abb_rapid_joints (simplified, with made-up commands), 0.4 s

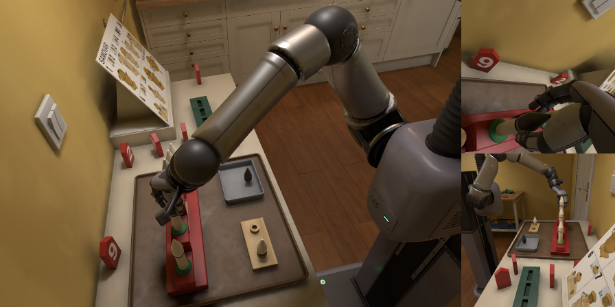R joints 150 -1 23 90 -53 -60 98, 548 -91 180, 0 1 -100, 63 -77 -1, 30, tips 13 18 105, 20 61 106, 5 61 105, -8 34 55. Torso joints 688. Base. Camera 471 297 666, -10 -72 -68, -98 20 -6
MoveAbsJ [150.3,-1.5,23.1,90.3,-53.4,-60.4,98.1], v10, fine, tool0;
g_MoveTo 30.1;
Set_thumb [12.6,18.0,104.5];
Set_index [19.8,60.8,105.6];
Set_middle [5.3,60.7,104.8];
Set_ring [-8.3,33.8,55.2];
Set_torso [687.7];
Set_base [0.0,0.0,0.0];

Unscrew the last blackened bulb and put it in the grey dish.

MoveAbsJ [136.8,-12.0,16.6,63.8,-35.6,-90.6,122.0], v300, fine, tool0;
g_MoveTo 30.4;
Set_thumb [12.5,18.2,104.5];
Set_index [19.9,61.3,105.6];
Set_middle [5.3,60.6,104.9];
Set_ring [-8.3,33.7,55.3];
Set_base [-0.1,0.2,0.0];
